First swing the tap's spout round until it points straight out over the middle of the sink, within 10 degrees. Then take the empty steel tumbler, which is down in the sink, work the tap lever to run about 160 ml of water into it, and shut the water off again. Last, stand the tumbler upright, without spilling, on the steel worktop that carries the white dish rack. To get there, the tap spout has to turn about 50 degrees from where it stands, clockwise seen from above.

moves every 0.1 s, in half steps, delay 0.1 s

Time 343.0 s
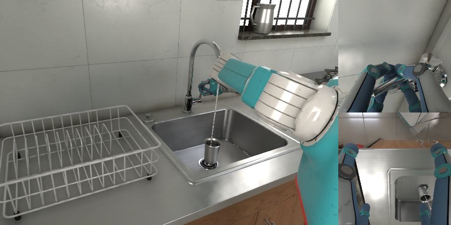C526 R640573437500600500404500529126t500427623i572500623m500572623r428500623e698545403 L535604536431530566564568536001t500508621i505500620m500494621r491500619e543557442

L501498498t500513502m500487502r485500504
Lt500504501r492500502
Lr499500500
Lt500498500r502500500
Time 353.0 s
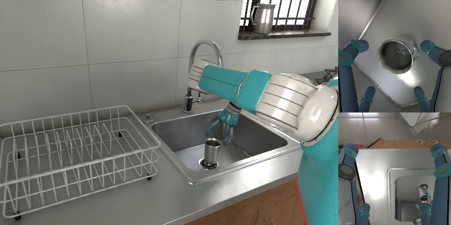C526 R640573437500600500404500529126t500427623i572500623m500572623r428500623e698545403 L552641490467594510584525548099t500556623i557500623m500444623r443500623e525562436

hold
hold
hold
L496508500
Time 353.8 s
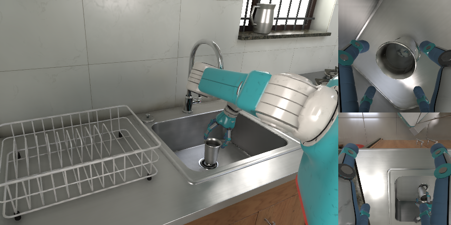C526 R640573437500600500404500530126t500427623i572500623m500572623r428500623e698545403 L550646491467594510584524548095t500554623i555500623m500445623r445500623e525565435

L490546503i496500500m500504500r505500500
L496532500m500504500
L499520497t500499500i497500500
Li495500500m500505500r505500500
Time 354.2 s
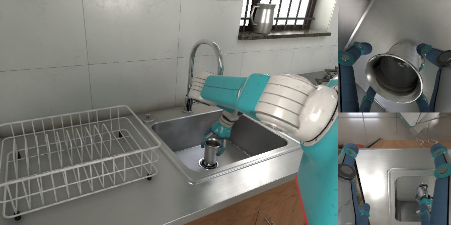C526 R640573437500600500404500529126t500427623i572500623m500572623r428500623e698545403 L547657491467594510584525548086t500550623i550500623m500450623r451500623e528571435

Lt500493500i487500499m500513499r513500499
Lt500500501i498500500m500502500r502500500
Lt500499500i502500500m500497500r497500500
Lt500502500m500494500
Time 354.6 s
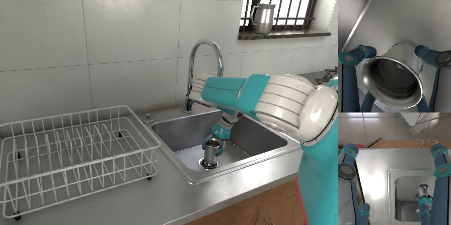C526 R640573437500600500404500529126t500427623i572500623m500572623r428500623e698545403 L547658491467594510584524548076t500547623i543500623m500457623r458500623e528572435

hold
Lt500496500i495500500m500505500r505500500
Lt500488500i488500500m500512500r512500500
Lt500488500m500512500r512500500
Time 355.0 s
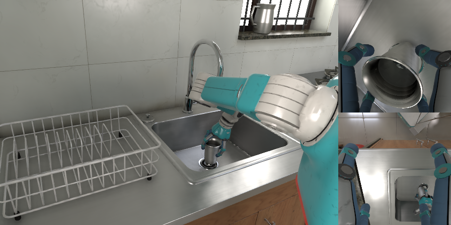C526 R640573437500600500404500530126t500427623i572500623m500572623r428500623e698545403 L547658491467594510584524548078t500546623i546500623m500454623r454500623e528572435

Lt500488500i488500500m500512500r512500500
Lt500498499i497500499m500503499r504500499
Lt500494498i490500497m500510497r511500497
Lt500489497i482500495m500518495r518500495
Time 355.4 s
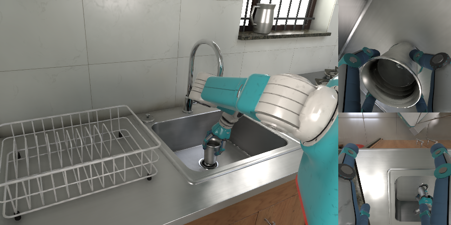C526 R640573437500600500404500530126t500427623i572500623m500572623r428500623e698545403 L547658491467594510584524548062t500538623i538500623m500462623r462500623e528572435

Lt500486496i481500494m500519494r520500494
Lt500487497m500518495
L500494500501500498500i482500495
L501488498500500496500
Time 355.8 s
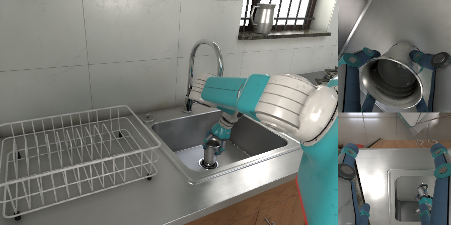C526 R640573437500600500404500529126t500427623i572500623m500572623r428500623e698545403 L547658491467594510584524548060t500537623i536500622m500464622r463500623e528571435

L500480496498500495500
L500474489498500495500
L502470479499500493500
L505466467499498493500
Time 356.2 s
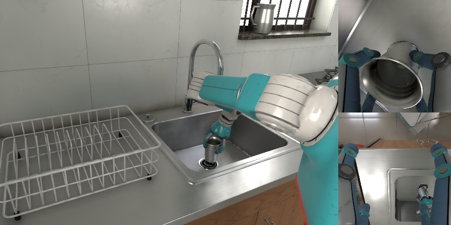C526 R640573437500600500404500529126t500427623i572500623m500572623r428500623e698545403 L548655490471595509585522548060t500537623i536500623m500464622r463500623e525570434

L506468457
L509474450499500497500
L510478444
L509478441
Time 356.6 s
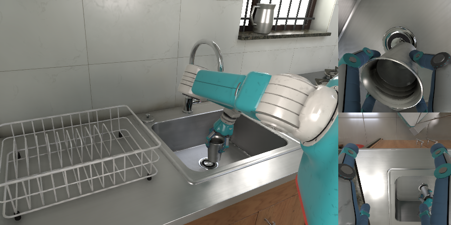C526 R640573437500600500404500529126t500427623i572500623m500572623r428500623e698545403 L549650482474596508586519548060t500537623i536500623m500464622r463500623e518565432

L509478441
L508478443
L509480452
L506484464
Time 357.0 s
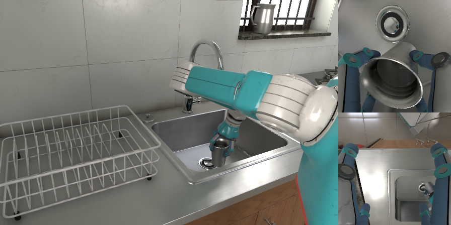C526 R640573437500600500404500530126t500427623i572500623m500572623r428500623e698545403 L551646469474596508586519548060t500537623i536500623m500464622r463500623e512561429

L503490475
L502492484
L501494492
hold
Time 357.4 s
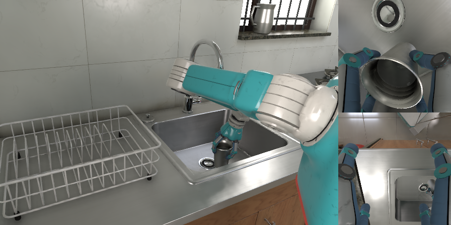C526 R640573437500600500404500530126t500427623i572500623m500572623r428500623e698545403 L553644463474596508586519548060t500537623i536500623m500464622r463500623e510560428

hold
R499494497 L501492498
R499486497e498492499 L501484498e499492497
R499474497e498482499 L500472500e498484495
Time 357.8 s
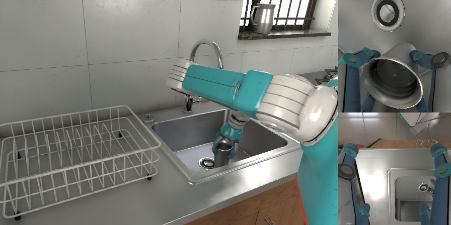C526 R640573437500600500404500530126t500427623i572500623m500572623r428500623e698545403 L553644463474596508586519548060t500537623i536500623m500464622r463500623e510560428

R499462497e496472499 L498462499e498476495
R501454498e496466499 L499454497e496470494
R501446498e494460498 L501446498e496464494
R499448497e496458499 L501446498e498462495
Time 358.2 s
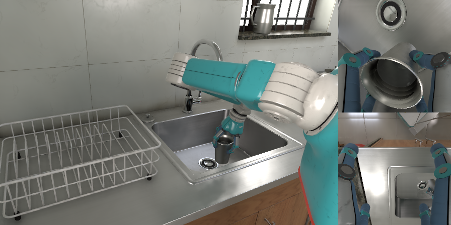C526 R640565437500600500404500529126t500427623i572500623m500572623r428500623e697539403 L553636463474596508586519548060t500537623i536500623m500464622r463500623e509554426

R499452497e499458497 L501450498i483501496m499517496r519501495e498462495
R501452498e499460497 L501450498i483501496m499517496r519501495e497462497
R501460498e498468499 L501458498i483501496m499517496r519501495e499468497
R499464497e498470499 L501462498i482501495m499517495r519501494e499470497
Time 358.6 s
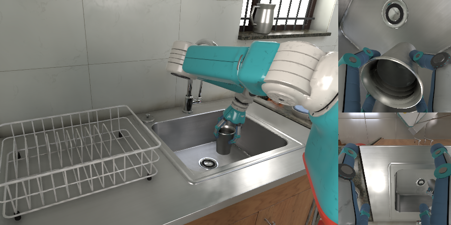C526 R640554437500600500404500530126t500427623i572500623m500572623r428500623e696530402 L553625463474596508586519548060t500537623i536500623m500464622r463500623e509546425

R499464497e498468499 L499462497i482501495m499517495r519501494e499470497
R499464497e500468500 L499462497i482501495m499517495r519501494e499470497
R499464497e500470500 L501462498i482501496m499517496r519501495e501470498
R501460498e498468499 L500460500i482502496m499517496r519501495e501468498
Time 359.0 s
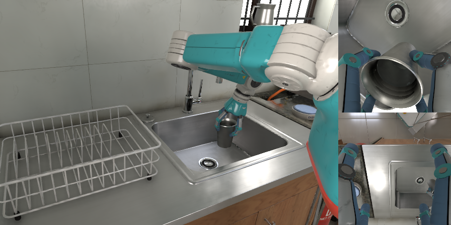C526 R640547437500600500404500530126t500427623i572500623m500572623r428500623e695522402 L553618463474596508586519548060t500537623i536500623m500464622r463500623e508539425

R501456498e500462500 L500456500i482502495m499517495r519502494e499464497
R499454497e500460500 L499454497i482502495m499517496r519502495e499462497
R499454497e500458500 L499452497i482502495m499517496r519502495e499462497
R499456497e500458500 L501452498i482502495m499517496r519502495e499464497
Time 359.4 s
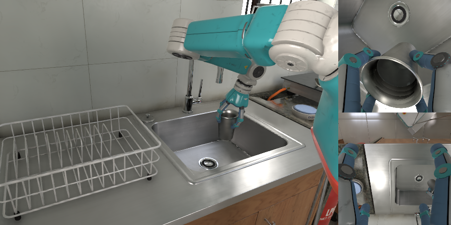C526 R640538437500600500404500530126t500427623i572500623m500572623r428500623e695514402 L553609463474596508586519548060t500537623i536500623m500464622r463500623e508531424

R501458498e503460499 L501456498i482502495m499517496r519502495e499466497
R501462498e503464499 L499464497i482502495m499517495r519502494e499470497
R499474497e503474499 L499472497i482502495m499517495r519502494e501478496
R499486497 L501484498i482502495m499517495r519502494
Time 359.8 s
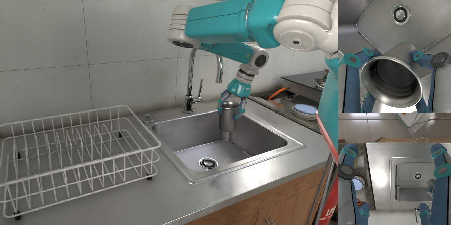C526 R640529437500600500404500530126t500427623i572500623m500572623r428500623e695504402 L553600463474596508586519548060t500537623i536500623m500464623r463500623e508523424

Li482502495m499517496r519502495
Li482502495m499517496r519502495
Li482502495m499517496r519502495
Li482502495m498517495r519502494
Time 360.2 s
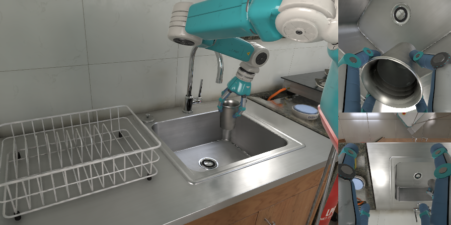C526 R640528437500600500404500529126t500427623i572500623m500572623r428500623e695504402 L553599463474596508586519548060t500537623i536500623m500464623r463500623e508523424

L499494497i482502495m498517495r519502494
L498494495500498500500i482502495m498517495r519502494
L495496491500494500500i482502495m498517496r519502495
L490498487500488500500i482502495m498517496r519502495
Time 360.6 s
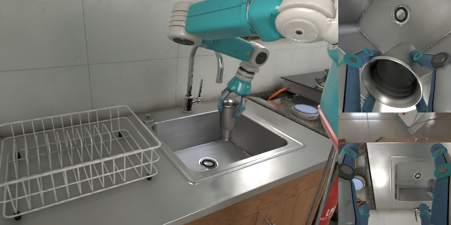C526 R640528437500600500404500529126t500427623i572500623m500572623r428500623e695504402 L552599463474596507585519549060t500537623i536500623m500464623r463500623e508523423

L485498483500480500500i482502495m498517496r519502495
L479500477500472500500i482502495m498517495r519502494
L474500468500464500500i482502495m498517495r519502494
L470500462500460500500i482502495m498517495r519502494
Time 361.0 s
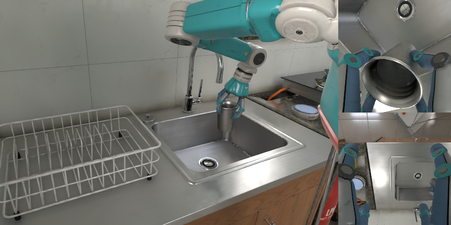C526 R640528437500600500404500529126t500427623i572500623m500572623r428500623e695504402 L549600459473596504577519561060t500537623i536500623m500464623r463500623e506523422

L468502457500460500500i482502495m498517496r519502495
L465502447500460500500i482502495m498517496r519502495
L465502438500462500500i482502495m498517496r519502495
L466502430500468500500i482502495m498517495r519502494
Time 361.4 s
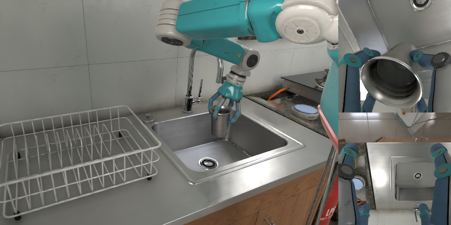C526 R640528437500600500404500529126t500427623i572500623m500572623r428500623e695503402 L541601448474596495552519583060t500537623i536500623m500464623r463500623e498521414

L464502423500472500500i482503495m498517495r519503494
L466500417498476499500i482503495m498517495r519503494
L469500416498480499500i482503495m498517496r519503495
L468502414500482500500i482503495m498517496r519503495
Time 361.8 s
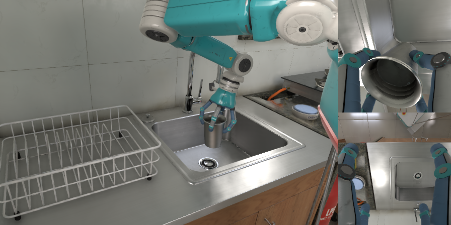C526 R640528437500600500404500530126t500427623i572500623m500572623r428500623e695503402 L535602433476596490536519591060t500537623i536500623m500464623r463500623e491518407

L465502410500482500500i482503495m498517496r519503495
L462502412497482501500i482503495m498517495r519503494
L459502419497482501500i482503495m498517495r519503494
L453502423500482500500i482503495m498517495r519503494
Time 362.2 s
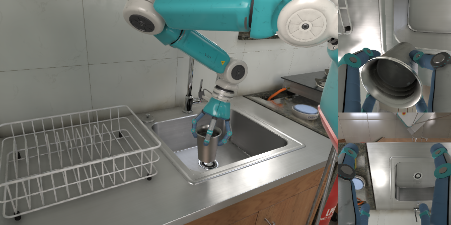C526 R640528437500600500404500529126t500427623i572500623m500572623r428500623e695503402 L526604412477596486521519596060t500537623i536500623m500464623r463500623e483509395

L447504423500482500500i482503495m498517496r519503495
L439506426500484500500i482503495m498517496r519503495
L433506432500484500500i482503495m498517496r519503495
L435506442500486500500i482503495m498517495r519503494
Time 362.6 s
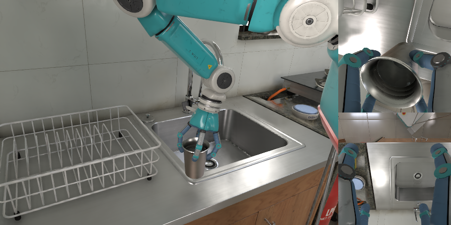C526 R640528437500600500404500529126t500427623i572500623m500572623r428500623e695503402 L513606395479596483509519598060t500537623i536500623m500464623r463500623e481497387

L442510451500490500500i482503495m498517495r519503494
L451512461500494500500i482503495m498517495r519503494
L459512468500496500500i482503495m498517496r519503495
L470512477i482503495m498517496r519503495
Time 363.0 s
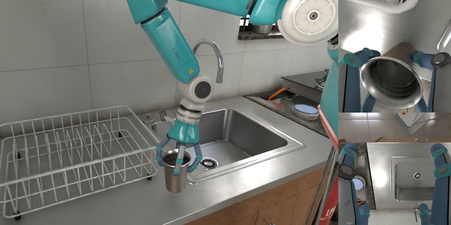C526 R640528437500600500404500529126t500427623i572500623m500572623r428500623e695503402 L501609385481596482502519598060t500537623i536500623m500464623r463500623e480492383

L481512488i482503495m498517496r519503495
L491508494i482503495m498517495r519503494
L499506497i483503495m498517495r519503494
Li483503495m498517495r519503494
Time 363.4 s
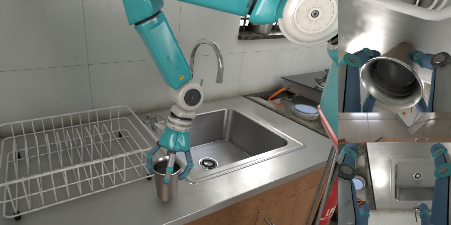C526 R640528437500600500404500529126t500427623i572500623m500572623r428500623e695503402 L498611383481596482502519598060t500537623i536500623m500464623r463500623e480493383

Li483503495m498517496r519503494
L500496500i483503495m498517495r519503494
Li483503495m498517495r519503494
Li483503495m498517495r519503494
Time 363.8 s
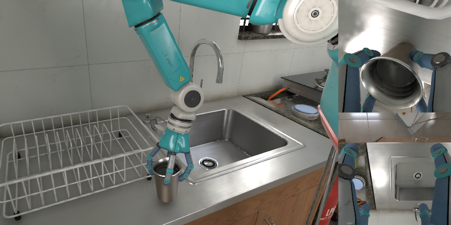C526 R640528437500600500404500529126t500427623i572500623m500572623r428500623e695503402 L498612382481596482502519598060t500537623i536500623m500464623r463500623e480494383

Li483503495m498517496r519503494
L501498498i483503495m498517496r519503494
L501502498i483503495m498517496r519503494
L500504500i483503495m498517495r520503494
